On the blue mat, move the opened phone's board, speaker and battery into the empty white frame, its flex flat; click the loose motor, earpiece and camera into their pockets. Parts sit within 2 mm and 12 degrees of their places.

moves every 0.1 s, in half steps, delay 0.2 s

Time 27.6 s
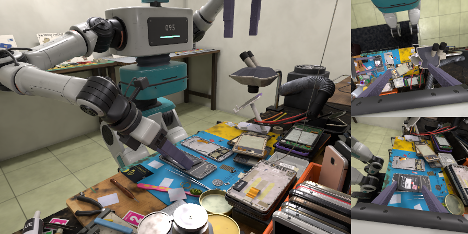C521 R501579387555575537561494421086e400522401 L552508441500600500572500570128e569453513

R514502501507484505500
R513502501506484502500
R508502501504490501500
hold
hold
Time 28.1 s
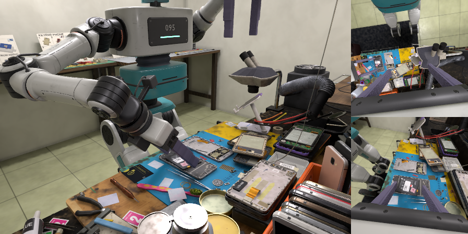C521 R504578388548574547571500429086e409526398 L552508441500600500572500570128e569453513

hold
R511498511498508499495
R523498524498516499500
R528502528498518499500e483490504
R526508526498514499500
R516508515501508498500
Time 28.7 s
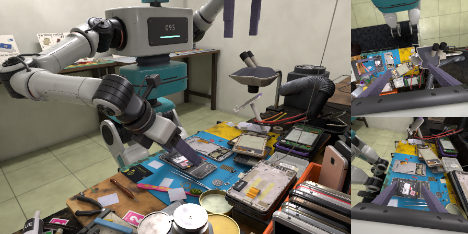C521 R507578390550575544567500425086e408526398 L552508441500600500572500570128e569453513

R504508506
R500506500
R500506500500500500500
hold
hold
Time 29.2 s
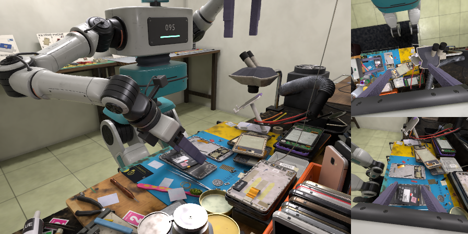C521 R510580394553574541561499421081e406525399 L552508441500600500572500570128e569453513

R500502500500500500491
R499502502
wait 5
R500498500
R503496497498498499500
R517496485498488499500
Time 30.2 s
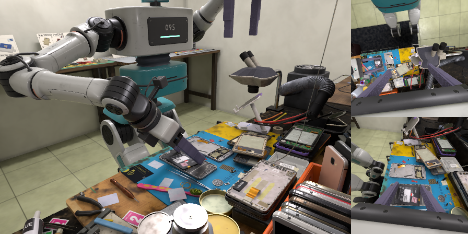C521 R510580394553574541561499421076e406526399 L552508441500600500572500570128e569453513

R528498477498478499500
R524502484500484500500
R509506495500494500510
R500504500498500499506
hold
